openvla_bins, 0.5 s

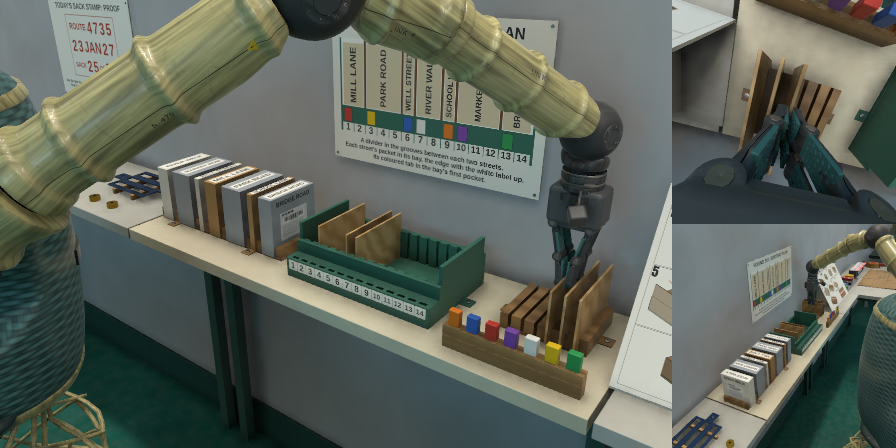R 371 77 1002, 2 92 40, -77 -24 59, 3. Base. Camera 585, -3 -92 -40

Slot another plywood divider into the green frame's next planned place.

126 95 115 128 128 128 0 128 128 128
